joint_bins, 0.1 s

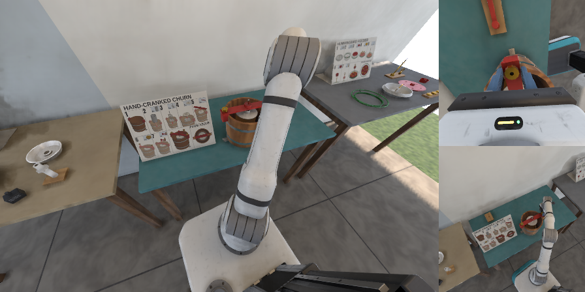R joints 44 31 78 0 72 -121, 493 -414 976, -1 1 -100, -98 22 1, 39. Torso joints 387. Base. Camera -7 117 1414, 57 -27 -77, -43 -90 0

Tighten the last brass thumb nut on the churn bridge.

128 129 127 128 128 82 91 128 128 128 128
